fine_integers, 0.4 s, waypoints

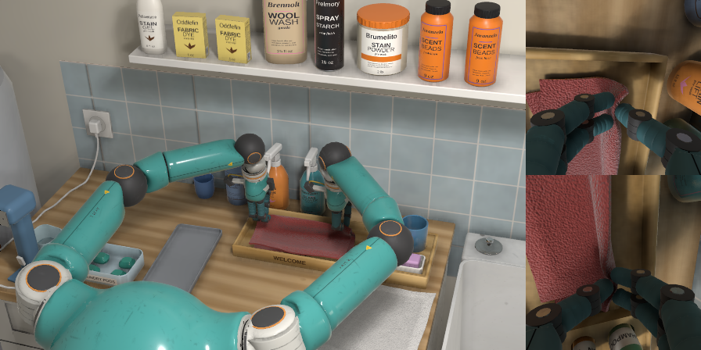R 671 -211 70, 27 0 -96, 96 0 27, 0, tips 0 -9 145, 12 6 147, -12 6 147. L 665 -13 68, 27 -1 -96, 96 1 27, 0, tips 0 11 146, 12 -7 147, -12 -7 146. Base. Camera -925 -591 1258, 79 29 -54, 31 -95 -5
67140,-21148,6967,20792,20693,2867,0,0,-874,14516,1152,583,14660,-1152,556,14675,66533,-1279,6818,20622,20747,2716,45,0,1050,14597,1151,-711,14676,-1152,-697,14613,0,0,0

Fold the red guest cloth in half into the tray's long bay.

68565,-21200,3610,20525,20430,3230,0,0,699,13764,1151,-704,14076,-1152,-696,14061,67945,-1298,3396,20428,20492,3160,0,0,-684,13717,1152,577,14043,-1151,492,14089,3,-2,-1
